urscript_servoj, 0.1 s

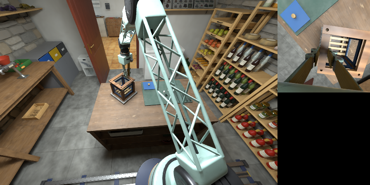R joints -16 51 78 0 51 151, 921 262 1082, 0 0 -100, -71 70 0, 31. Torso joints 278. Base. Head -5 47. Camera 60 204 1707, 68 -6 -73, -8 -100 0
servoj([-0.2860, 0.8895, 1.3575, 0.0004, 0.8938, 2.6384])
rq_move(210)
set_torso([0.278])
set_base([0.000, 0.000, 0.0000])
set_head([-0.0804, 0.8157])

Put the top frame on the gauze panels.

servoj([-0.2834, 0.8931, 1.3543, 0.0094, 0.8969, 2.6299])
rq_move(255)
set_base([0.000, 0.000, -0.0001])
set_head([-0.0818, 0.8156])
